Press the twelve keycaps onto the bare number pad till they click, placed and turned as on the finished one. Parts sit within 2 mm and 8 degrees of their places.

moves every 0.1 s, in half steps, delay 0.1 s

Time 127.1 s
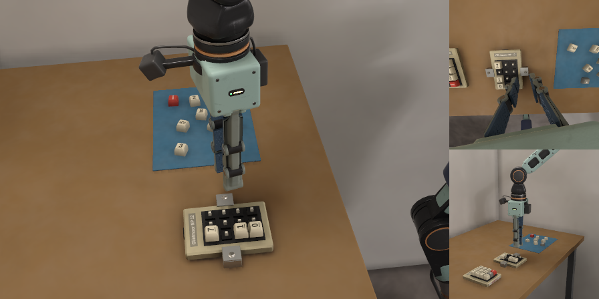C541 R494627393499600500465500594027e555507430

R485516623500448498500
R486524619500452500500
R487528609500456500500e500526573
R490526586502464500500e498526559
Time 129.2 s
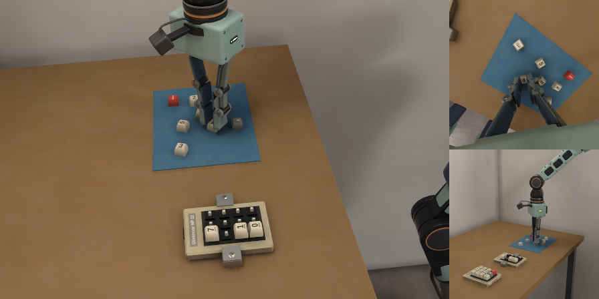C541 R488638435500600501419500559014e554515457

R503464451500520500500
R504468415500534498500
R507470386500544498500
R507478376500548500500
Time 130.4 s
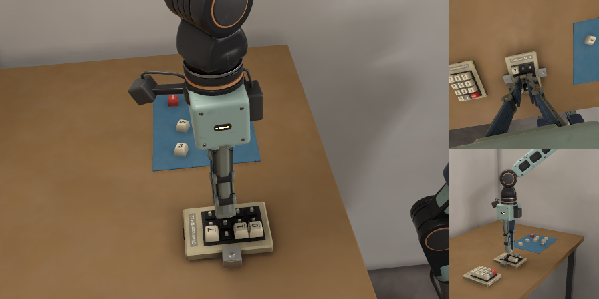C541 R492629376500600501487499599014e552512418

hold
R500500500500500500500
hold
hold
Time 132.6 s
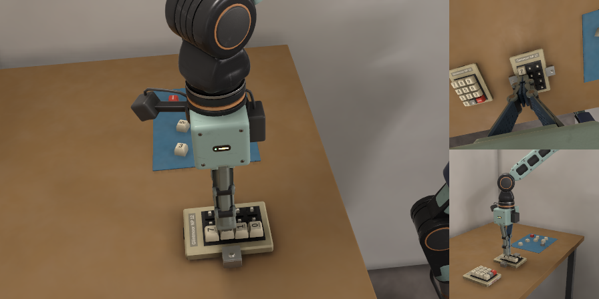C541 R493632373500600500492500600000e551514415

R500508500
R500514500
R500520500
R500526500
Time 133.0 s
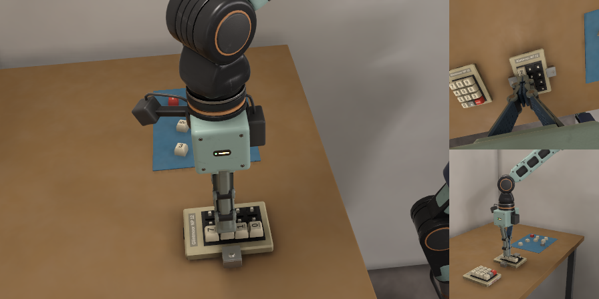C541 R493634373500600500492500600000e551515415

R502534500
R502536502
hold
hold
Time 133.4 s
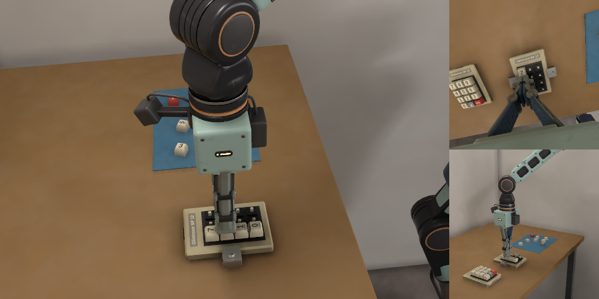C541 R493635373499600500492500600000e551516415

R500508500500500498521
R501482504500496498500
R503464524500482498500
R505456552500464500500
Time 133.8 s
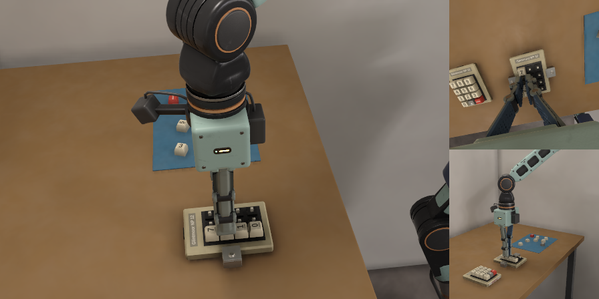C541 R493632373500600500489500599015e551514415

R508470588500440500500
R507484614500420500500
R512496630500412500500e513482607
R511504628500410500500
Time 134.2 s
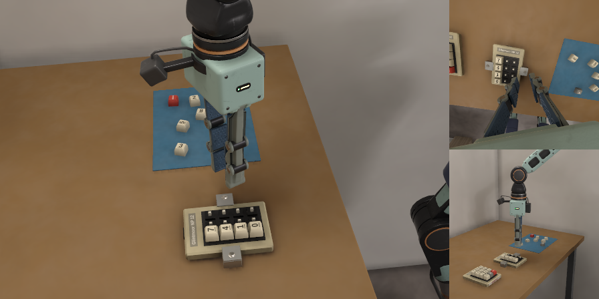C541 R494627394499600500444500583027e554507430

R510512630500408500500
R511520626500410498500
R510528616500418500500
R508530604500426500500
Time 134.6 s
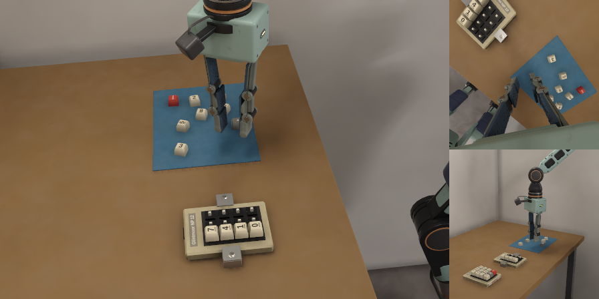C541 R497631425500600500403500524027e558508457

R507526578500442500500
R505518552502462500500
R504510526502480500500
R501504508
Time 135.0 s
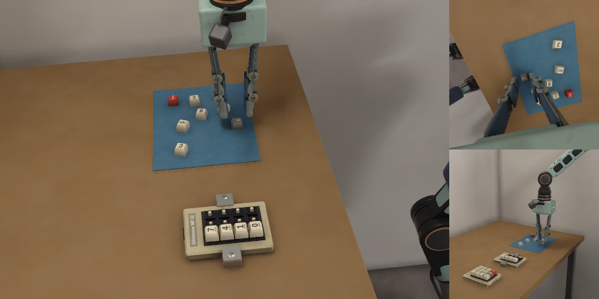C541 R498635437500600500400500493027e560511465

hold
hold
R498514500500500500496
R500528500
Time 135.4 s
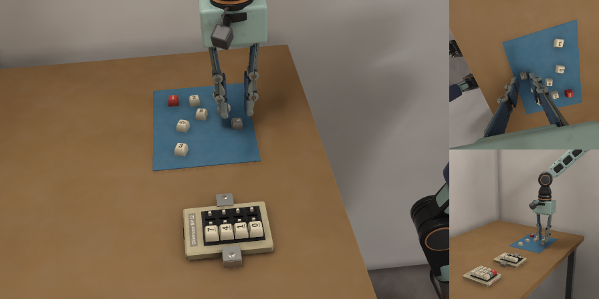C541 R498635437500600500400500492027e560511466

R500526500
R500514500500500502489
R500504500
hold
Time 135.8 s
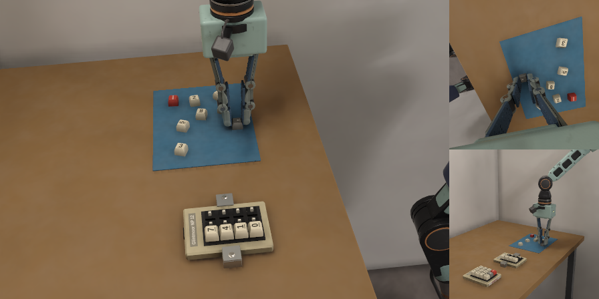C541 R498640437500600500400500492016e558514466

hold
R500498500
R500486500500500498495
R499472496
R501464478
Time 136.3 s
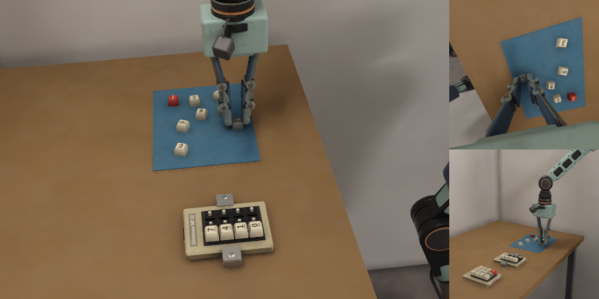C541 R498639437500600500400500492016e559513466

R504466453e504482483
R505468421e497482464
R506470396e491484447
R507476386e486490439
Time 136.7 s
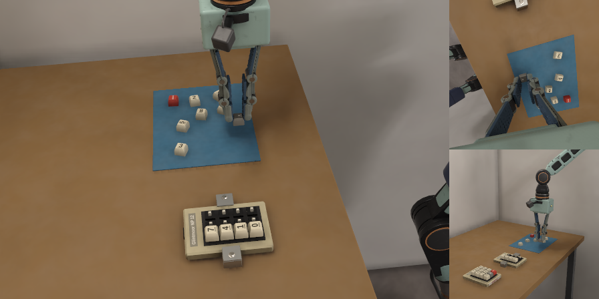C541 R499631425500600500400500492016e559508458

R506482382e481496438
R506494384e477504438
R508502384e477512437
R508510394e477518438
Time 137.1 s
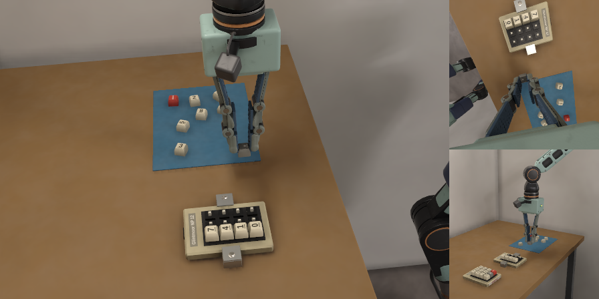C541 R500628399500600500400500492016e554509444

R505512406e480520444
R505512431e484516458
R504510453
R501506476
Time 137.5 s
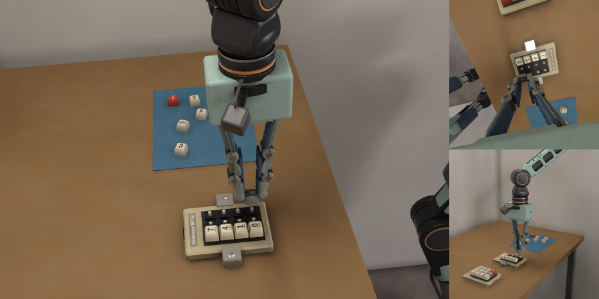C541 R502630382500600501400500492016e551512435

hold
R500500500
hold
R500502500
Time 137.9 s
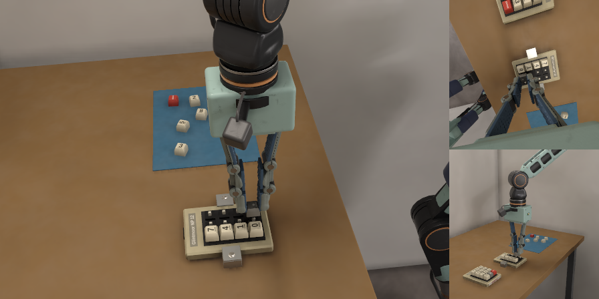C541 R502630379500600500400500492016e551513433

R500510502500498500500
R503520504
R503522504
R502520500
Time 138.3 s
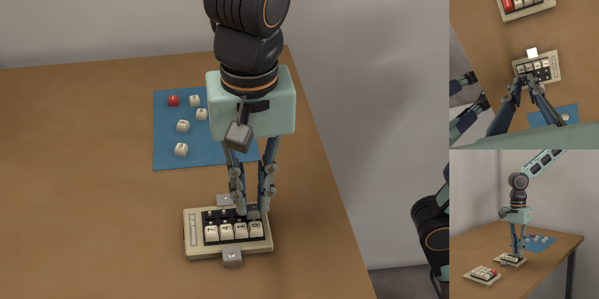C541 R502633380500600500400500491016e550514433

R500522500
R500524500
R500526500
R500532500
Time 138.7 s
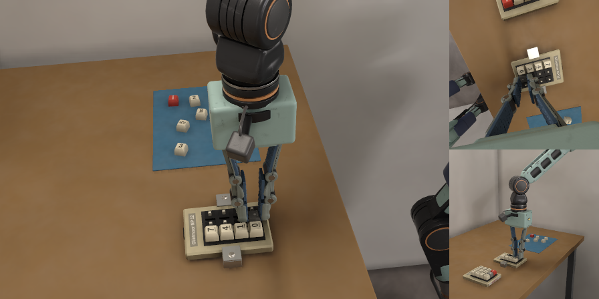C541 R502636380500600500400500491016e549515433

R500534500
R500530500
R500518500
R500504500
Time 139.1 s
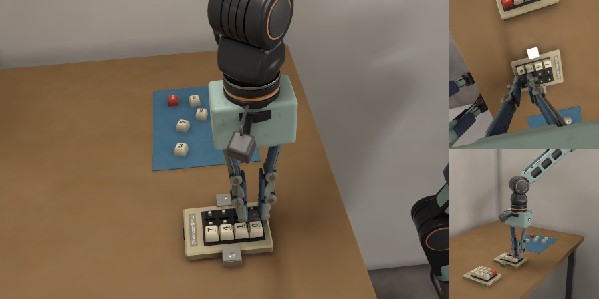C541 R502636380499600500400499491015e549515432

R500502500
hold
hold
R500502500500500500511
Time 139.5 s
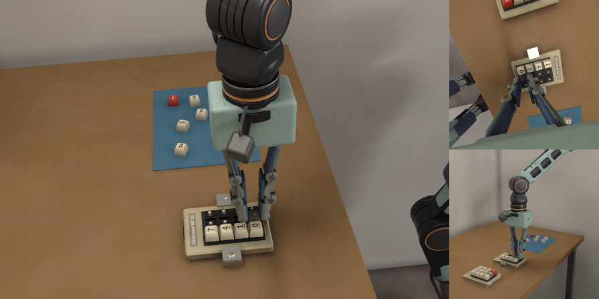C541 R502636380500600500400500491016e549515432

hold
hold
hold
R500490500
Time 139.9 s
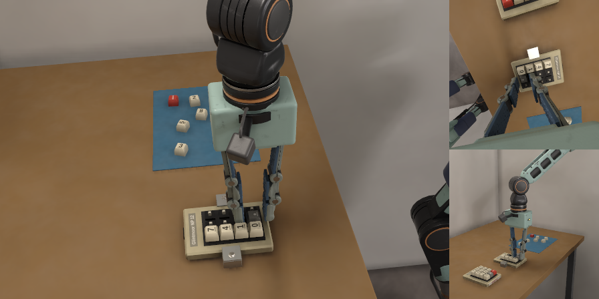C541 R502636380500600500400500491027e549515432

R500476500
R494470513
R485472536
R471476567500502500500
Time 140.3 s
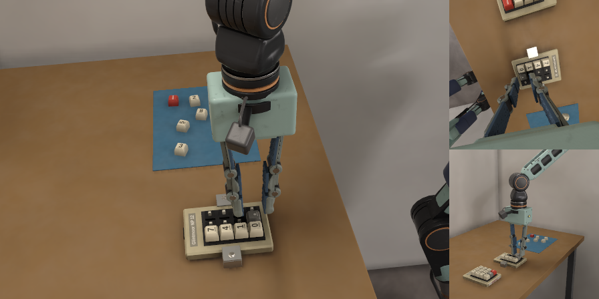C541 R502632381500600500400500491027e551513434

R459482596500504500500e506500562
R451490616500504500500
R446496624500504500500
R447502626500504500500
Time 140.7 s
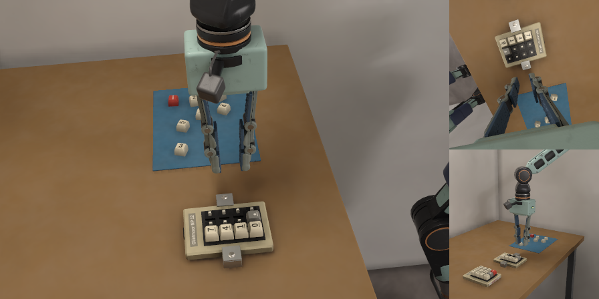C541 R492628403500600500400500494027e552513449

R446508624500504500500
R448514622500504500500
R448518624502504500500
R451522616502504502500e492548545
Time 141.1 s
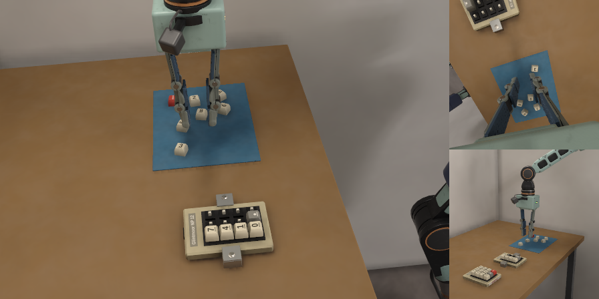C541 R482629427500600499400500496027e552518458

R454526607502504502500
R464526588500504502500
R472520562
R483512539
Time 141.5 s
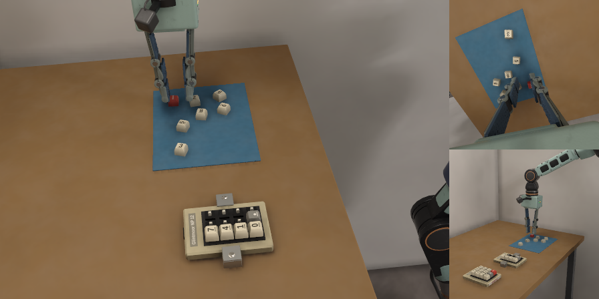C541 R472634449500600499400500499027e550528466

R494504515
hold
hold
hold
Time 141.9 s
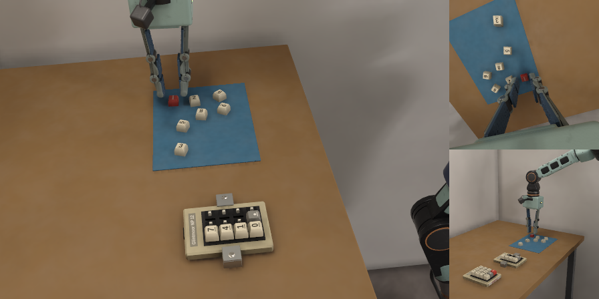C541 R470635454500600500400500500027e550531467

R497512496500500500496
R497522496
R500522498
R502514500500500500490
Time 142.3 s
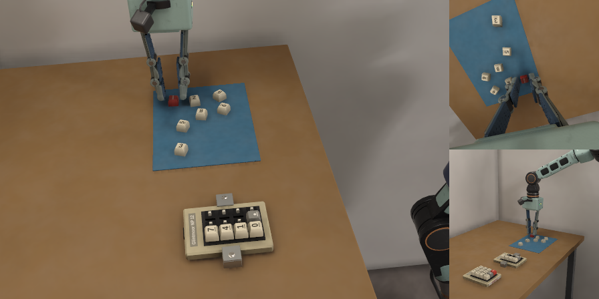C541 R470638454500600500400500500023e549533467

hold
hold
R500500498500500500495
R500498498
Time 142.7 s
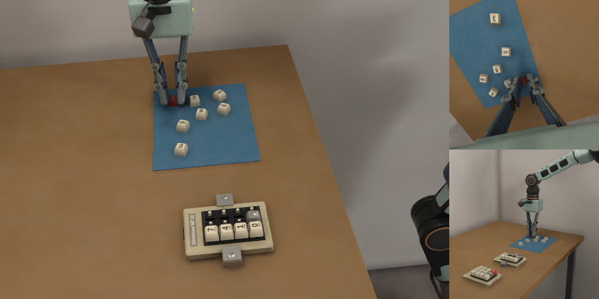C541 R470639454500600500400500499015e549533467

R500486500
R500472498500504500500
R506466485500520500500
R515470466500542498500
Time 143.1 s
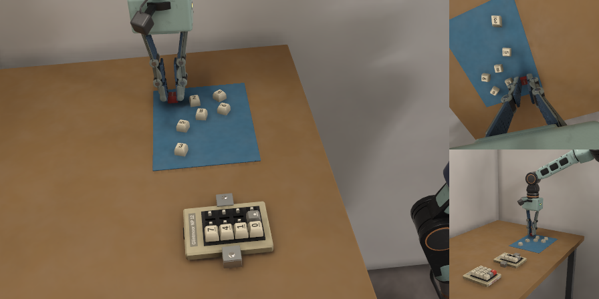C541 R470636454499600500400499501015e549531467

R526474442500570498500
R532478425502594498500
R537480414502606498500e511444444
R539484416500608498500e511450444
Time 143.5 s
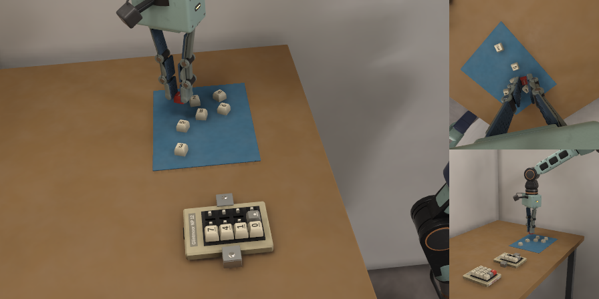C541 R476630440500600501417499556015e551518456

R539488416500610498500e512454438
R537490418500606500500
R537494416500608500500
R537496416500606498500
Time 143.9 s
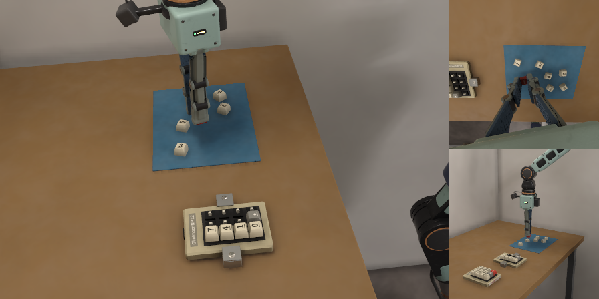C541 R485628422499600501483499599015e554508442

R539500414500610498500
R539502416500610500500
R537506418500606500500
R537508418500606500500e515490429
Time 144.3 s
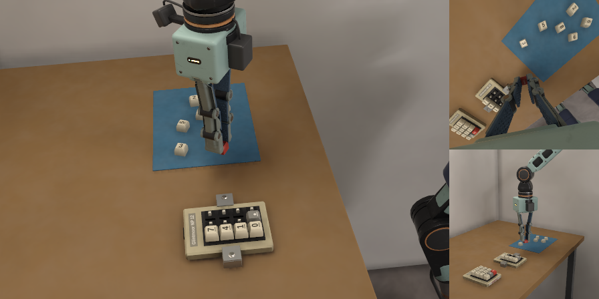C541 R492628406500600500552500586015e557504429

R534512423500598500500
R529510433500586500500
R524510450500566500500
R516508468500546500500
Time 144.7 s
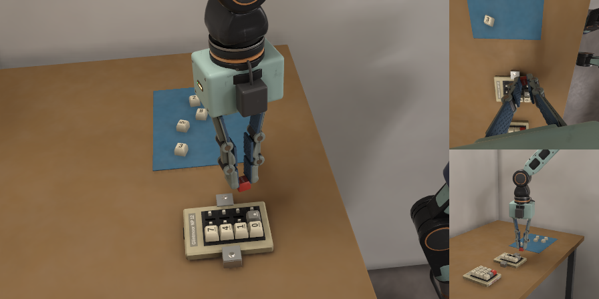C541 R500630387500600500597500523015e561503411

R508504483500524500500
hold
hold
hold
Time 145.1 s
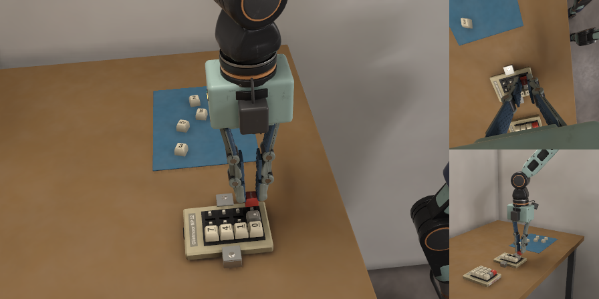C541 R501631384500600500600500508015e562503409

R500508500
R500516500
R500520500
R500518500
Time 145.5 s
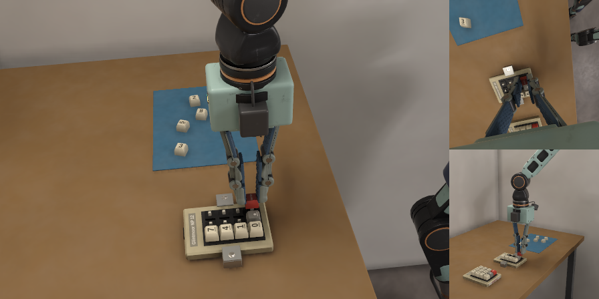C541 R501632384500600500600500508015e561504409

R502522500
R500524502
R500528502
R500534502
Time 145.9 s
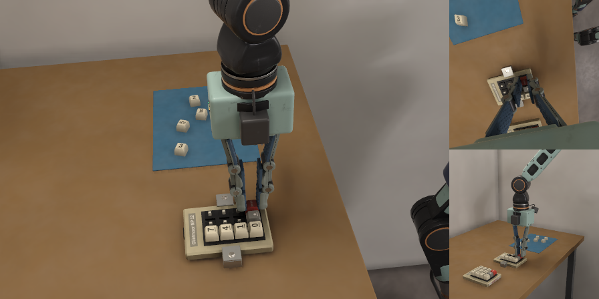C541 R502635384499600500600501509015e560505408

R500534502
R500532502
R500518502
R500506502
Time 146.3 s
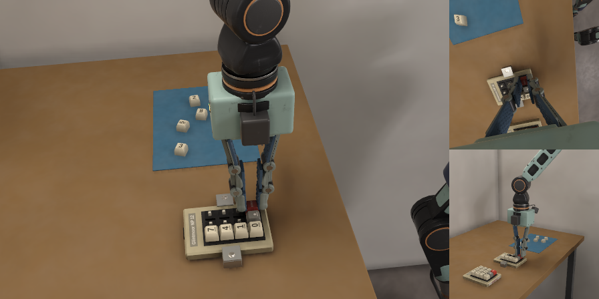C541 R502635384499600500600501509015e560505408

R500502502
hold
hold
R500502502500500498512
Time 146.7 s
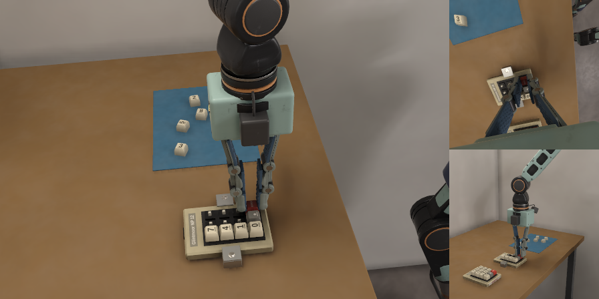C541 R502635384500600500600500508015e560505408

hold
hold
hold
R500492498
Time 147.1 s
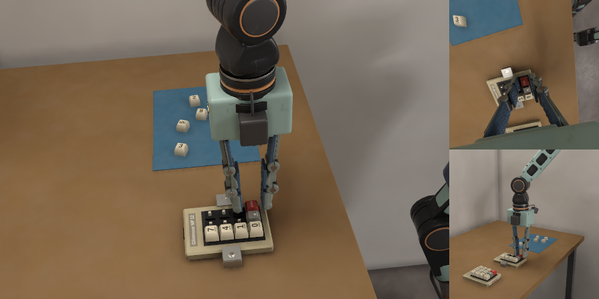C541 R502635384501600500600499508027e560505408

R498478500
R491468509500502500500
R481468527500506500500
R463474554500514500500
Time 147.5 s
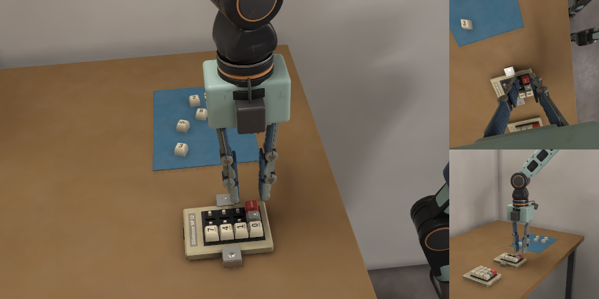C541 R500630386500600500600500507027e561503409

R446484578500522500500
R438496591500526500500e472520546
R433508598500528500500
R436522594500526500500
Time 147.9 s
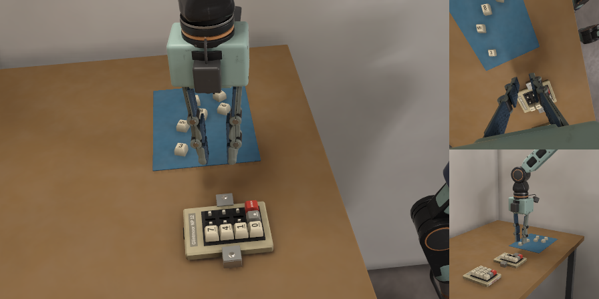C541 R489628403500600500600500491027e558505416

R443530585500524502500
R453532569500518502500
R467526551500514502500
R480518531500508502500
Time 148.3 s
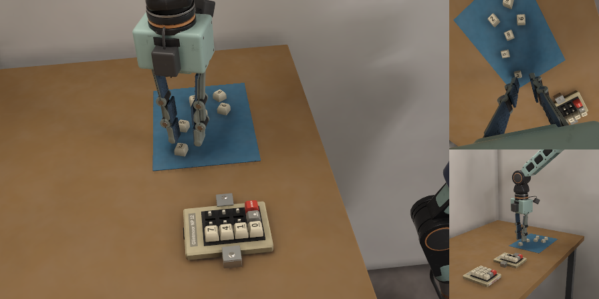C541 R477633419501600500597499475027e550514424

R491508511
R498502502
hold
hold
R500512498500500500496
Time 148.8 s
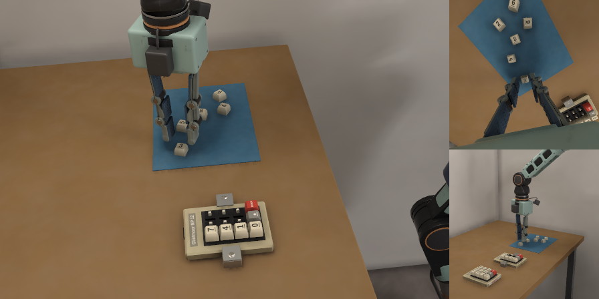C541 R475635422500600500596500473027e548517426

R497524496
R497522496
R500514498500502500489
hold
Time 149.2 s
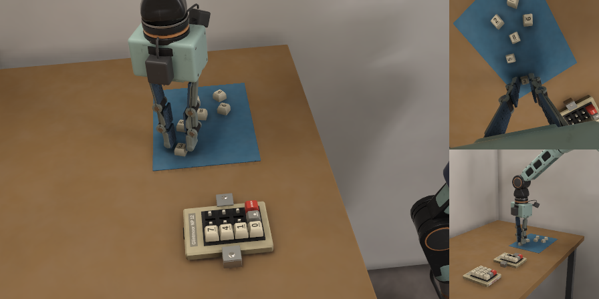C541 R475639422500600500596500473023e547519425

R500502500500500500500
hold
R500498500
R500486500500500500495
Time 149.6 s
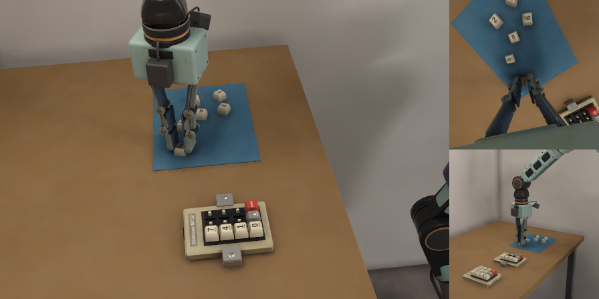C541 R475639422500600500596500472016e547520425

R500472498500498500500
R506466487500482500500
R515468474500464500500
R522470457500440500500
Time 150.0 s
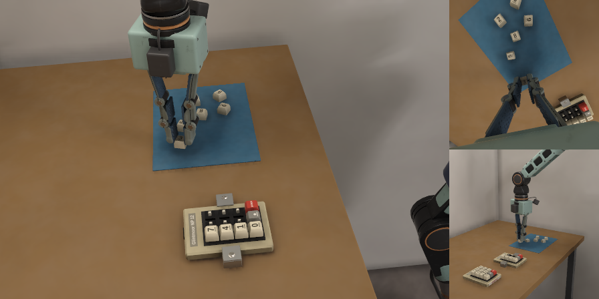C541 R476634420500600500598500481016e549517425

R528472442500418498500
R533476435500408498500
R533482435500408500500e514478502
R533488435500408500500
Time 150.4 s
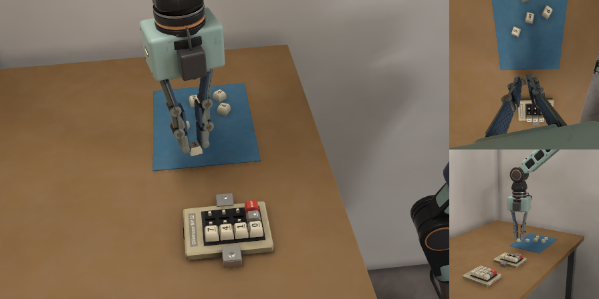C541 R483628406500600500588500548016e553509424

R534494437500410498500
R533502435498408498500
R534506437498408500500
R531510443498418500500
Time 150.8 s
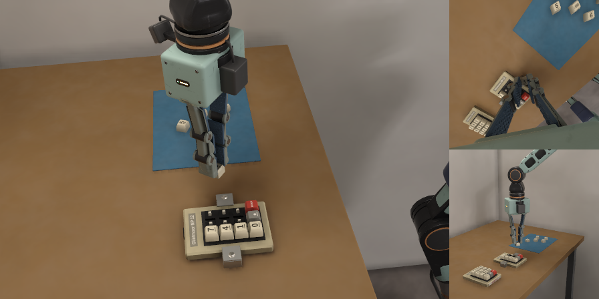C541 R490628393500600500545500589016e555508423

R527514448498428500500
R521514461500444500500
R515510474500462500500
R508504485500480500500
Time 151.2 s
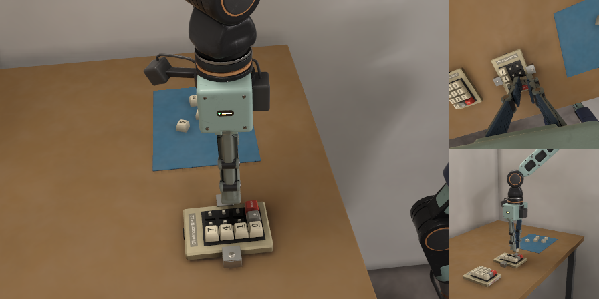C541 R495630384500600500497500600016e554508422

R501502496500494500500
hold
hold
R500508502
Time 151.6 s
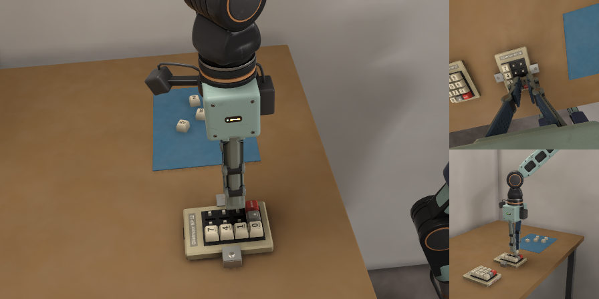C541 R496631383500600500491500600016e554509421

R500518502500502500500
R500522502
R498520500
R500520500
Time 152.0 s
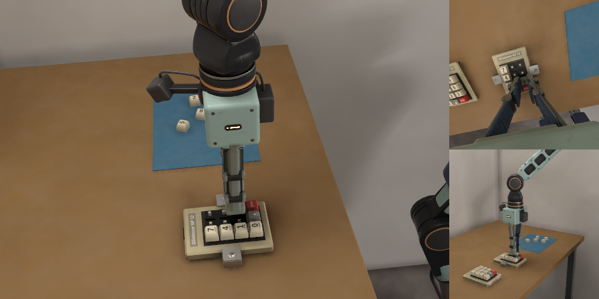C541 R496634383500600500492500600016e553510421

R500524500
R500526500
R500532500
R500534500
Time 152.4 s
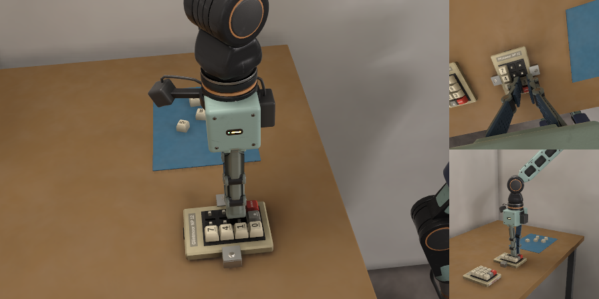C541 R496635383499600500492500600015e552512420

R498530500e489516508
R498518500e493508509
R498504500e501500506
R500502500e502498502
